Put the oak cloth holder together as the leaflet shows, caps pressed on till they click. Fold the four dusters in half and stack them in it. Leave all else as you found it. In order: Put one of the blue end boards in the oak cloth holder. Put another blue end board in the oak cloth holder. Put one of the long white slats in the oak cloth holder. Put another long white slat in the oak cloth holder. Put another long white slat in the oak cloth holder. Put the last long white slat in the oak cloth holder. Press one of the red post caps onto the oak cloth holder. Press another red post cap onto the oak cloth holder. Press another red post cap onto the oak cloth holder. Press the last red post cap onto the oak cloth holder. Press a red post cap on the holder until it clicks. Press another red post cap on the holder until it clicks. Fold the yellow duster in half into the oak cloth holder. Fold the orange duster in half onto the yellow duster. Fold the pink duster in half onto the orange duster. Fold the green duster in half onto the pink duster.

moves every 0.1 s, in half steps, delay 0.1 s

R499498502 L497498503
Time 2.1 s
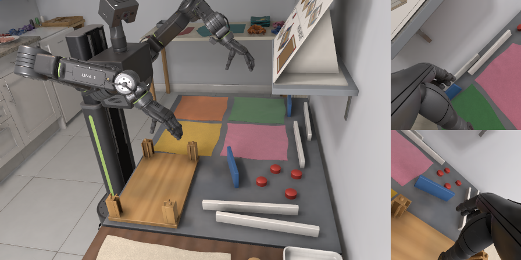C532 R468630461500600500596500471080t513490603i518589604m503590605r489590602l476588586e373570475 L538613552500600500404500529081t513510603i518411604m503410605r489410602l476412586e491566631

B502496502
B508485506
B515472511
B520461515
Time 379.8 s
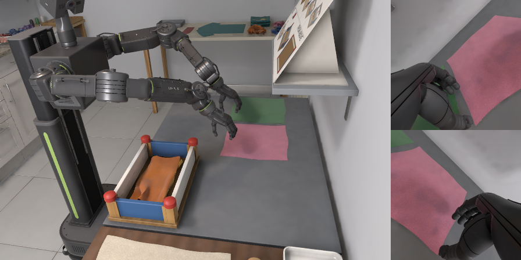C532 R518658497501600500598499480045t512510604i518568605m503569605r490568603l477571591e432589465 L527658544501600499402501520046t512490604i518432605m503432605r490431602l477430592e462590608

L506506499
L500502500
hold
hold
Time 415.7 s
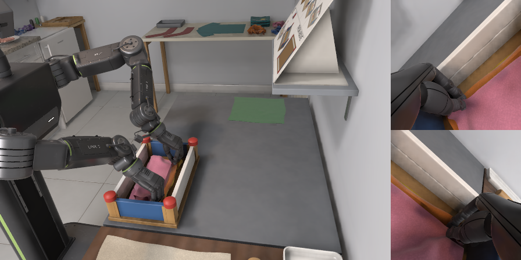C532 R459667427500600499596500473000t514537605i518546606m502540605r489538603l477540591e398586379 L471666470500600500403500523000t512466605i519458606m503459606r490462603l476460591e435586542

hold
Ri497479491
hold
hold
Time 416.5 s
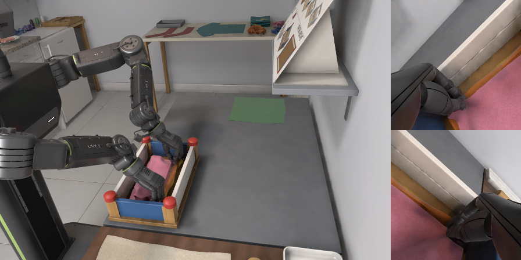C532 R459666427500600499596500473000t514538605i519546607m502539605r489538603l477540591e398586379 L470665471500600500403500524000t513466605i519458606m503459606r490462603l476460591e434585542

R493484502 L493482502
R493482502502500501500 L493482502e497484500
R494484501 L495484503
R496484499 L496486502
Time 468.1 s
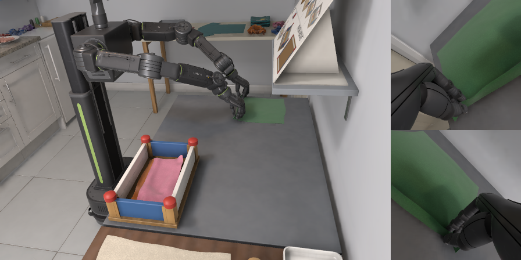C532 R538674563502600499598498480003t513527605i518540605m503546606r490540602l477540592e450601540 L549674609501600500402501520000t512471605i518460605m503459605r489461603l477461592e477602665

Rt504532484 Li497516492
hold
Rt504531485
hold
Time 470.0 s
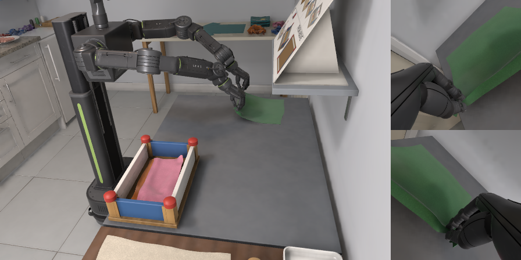C532 R538663562500600500598500480000t513533604i519543606m502540605r490538602l477540592e449594537 L549663609500600500402500521000t512469605i518458605m502458606r489461603l477461592e478595669

R496472499 L497474500e498490499
R497480500 L497480500
R497486500 L497486500
hold
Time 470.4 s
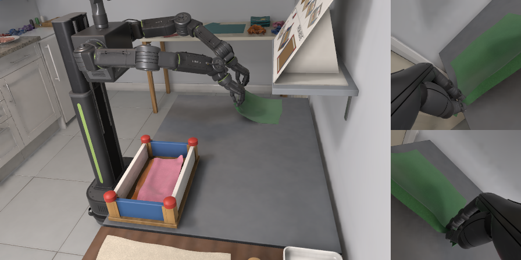C532 R537658562500600500598500480000t513533604i519543606m502540605r490538602l477540592e448591536 L549658609500600500402500521000t512469605i518458605m502458606r489461603l477461592e477591669

hold
hold
R492488501 L492488501
R486476502 L486476502
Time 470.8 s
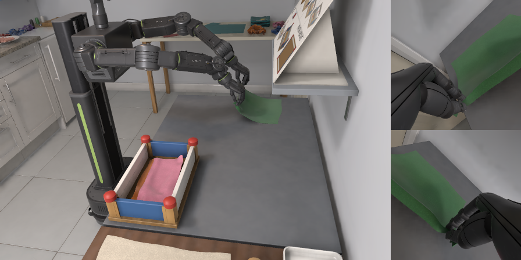C532 R537657562500600500598500480000t513533604i519543606m502540605r490538602l477540592e448591536 L549657609500600500402500521000t512469605i518458605m502458606r489461603l477461592e477591669

R480458502500498500500 L479458504
R475446506 L473444504
R472438506 L469436506
R471436505500498500500 L469436503
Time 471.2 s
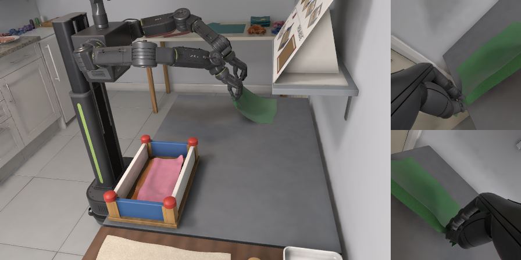C532 R535651563500600500598500480000t513533604i519543606m502540605r490538602l477540592e446587533 L546651610500600500402500521000t512469605i518458605m502458606r489461603l477461592e477586673

R472436503e483458486 L471436505
R471438505e483460489 L471438505e489460517
R471438505499498502500 L469436506
R469438506 L467436506
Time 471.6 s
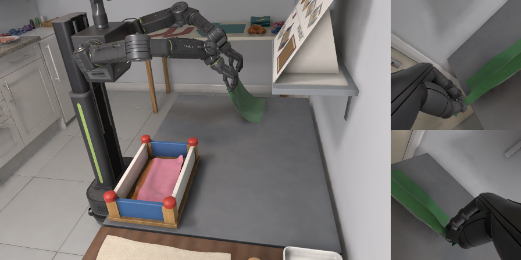C532 R530640563501600500598499481000t513533604i519543606m502540605r490538602l477540592e442579530 L541640610501600500402501521000t512469605i518458605m502458606r489461603l477461592e475579677

R468438505 L465438505
R465440505502498501500 L464440507
R458444507 L458442507499502502500
R454446509 L454444509e483466525
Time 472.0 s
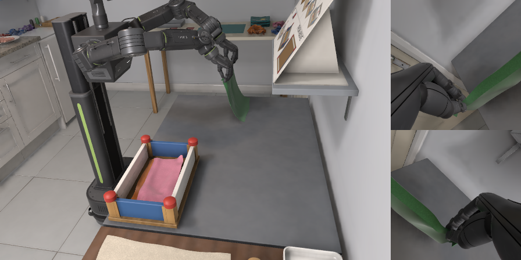C532 R524628564500600500598500482000t513533604i519543606m502540605r490538602l477540592e438573527 L534628612500600500402500521000t512469605i518458605m502458606r489461603l477461592e473572681

R447446511500498500500 L446446510e480462525
R443448511 L442448512500502500500
R437452511499498502500e468468482 L436452513
R436456513499498502500e467468484 L433454513
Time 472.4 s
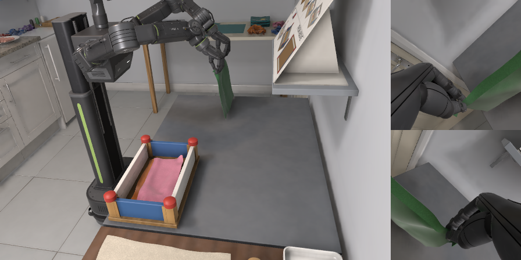C532 R514619566501600500599499483000t513533604i519543606m502540605r490538602l477540592e433567523 L525618614501600499403501522000t512469605i518458605m502458606r489461603l477461592e469565687

R433458513e465472482 L433458513502502501500
R432460515502498501500e465476482 L432460515
R432462515 L430460513
R432460515500498503500 L430460513
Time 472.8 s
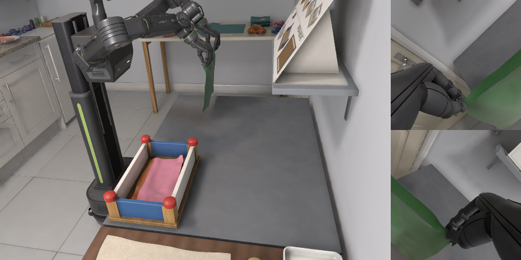C532 R503611569501600500599499484000t513533604i519543606m502540605r490538602l477540592e426562519 L513611616501600500403501523000t512469605i518458605m502458606r489461603l477461592e464560693

R430460513499498502500 L430460513500502503500e471472523
R432460515e461468491 L432460515e462460521
R432462515e456460498 L430460513502502501500e461458520
R433462513500498503500e456462498 L432460515500502500500e458458517
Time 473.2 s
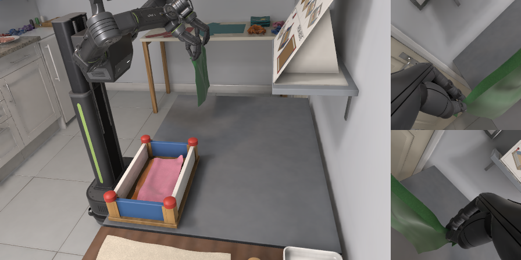C532 R491604571501600500599499485000t513533604i519543606m502540605r490538602l477540592e419558516 L501604618500600500403500524000t512469605i518458605m502458606r489461603l477461592e459555698

R439466512e459466500 L438464514e457460515
R447470511e462466503 L447470511e464468512
R460478509e469474503 L460476509e475480508
R472484506500498500500 L471484505
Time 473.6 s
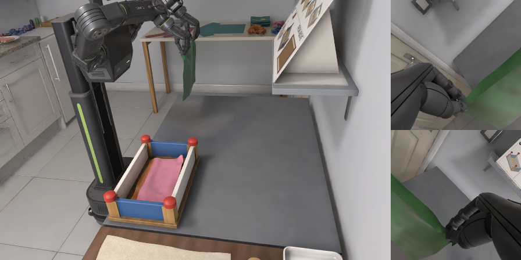C532 R480598573500600500599500486000t513533604i519543606m502540605r490538602l477540592e411551516 L490598621501600499403501525000t512469605i518458605m502458606r489461603l477461592e451548701

R483490505 L482490503
hold
hold
hold
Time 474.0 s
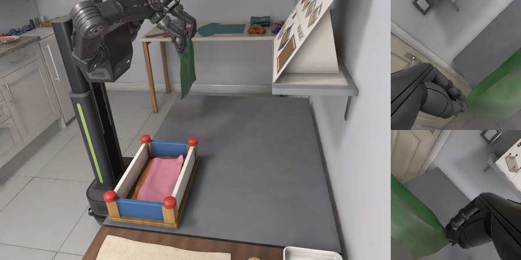C532 R478597574500600500599500487000t513533604i519543606m502540605r490538602l477540592e408549516 L487596621500600500403501525000t512469605i518458605m502458606r489461603l477461592e449546702

hold
hold
hold
hold
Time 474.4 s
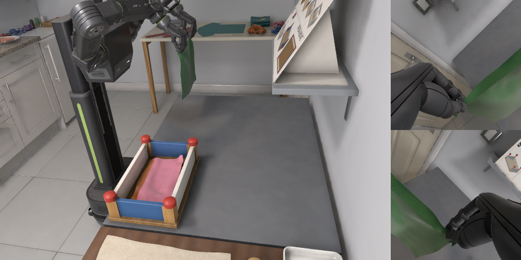C532 R478597574500600500599500487000t513533604i519543606m502540605r490538602l477540592e408549516 L487596621500600500403500525000t512469605i518458605m502458606r489461603l477461592e449546702

hold
hold
hold
hold
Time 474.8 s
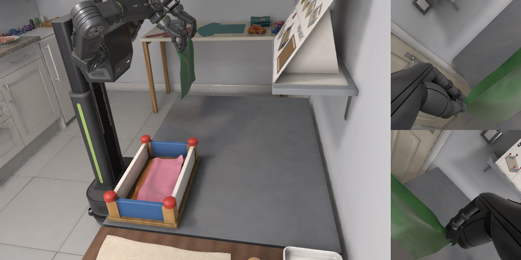C532 R478597574500600500599500487000t513533604i519543606m502540605r490538602l477540592e408549516 L487596621500600500403500525000t512469605i518458605m502458606r489461603l477461592e449546702

hold
hold
hold
B500499500
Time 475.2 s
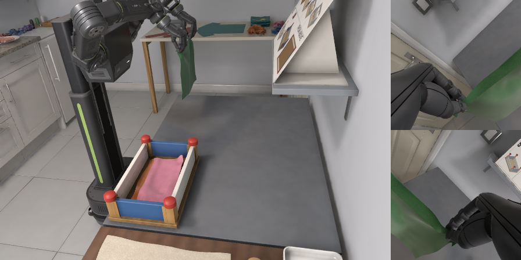C532 R478597574500600500599500487000t513533604i519543606m502540605r490538602l477540592e408549516 L487596621500600500403500525000t512469605i518458605m502458606r489461603l477461592e449546702

B500494500
B499487500
B499480500
B498474500
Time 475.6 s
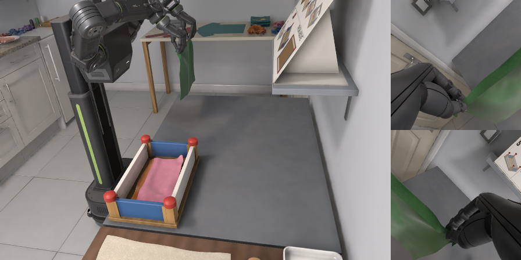C532 R477597571500600500599500487000t513533604i519543606m502540605r490538602l477540592e407549514 L486596619500600499403500525000t512469605i518458605m502458606r489461603l477461592e448546700

B498467500
B498460500
B497455500
B497450500
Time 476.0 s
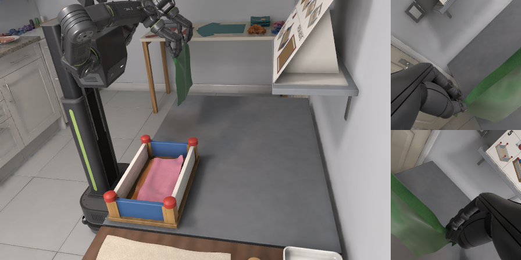C532 R473597556500600500599500487000t513533604i519543606m502540605r490538602l477540592e403549500 L482596603500600499403500525000t512469605i518458605m502458606r489461603l477461592e445546686

B497445499
B497441499
B496438500
B496435500
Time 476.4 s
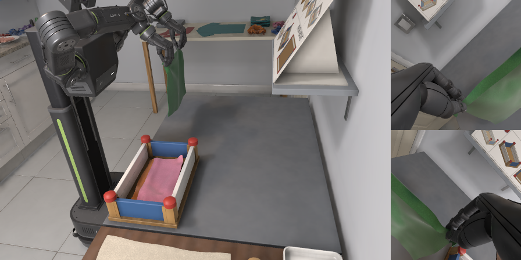C532 R466597531500600500599500487000t513533604i519543606m502540605r490538602l477540592e397549477 L475596579500600499403500525000t512469605i518458605m502458606r489461603l477461592e438546663

B496433500
B496432500
B496431500
B496431499
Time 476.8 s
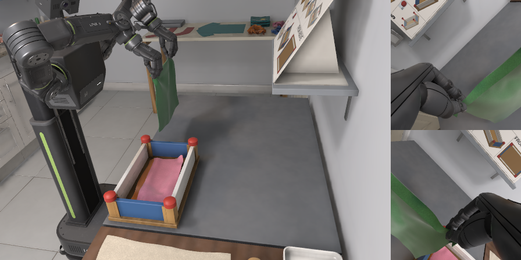C532 R458597503500600500599500487000t513533604i519543606m502540605r490538602l477540592e389549449 L467596550500600500403500525000t512469605i518458605m502458606r489461603l477461592e430546634

B496432499
B496433500
B496436500
B496439500
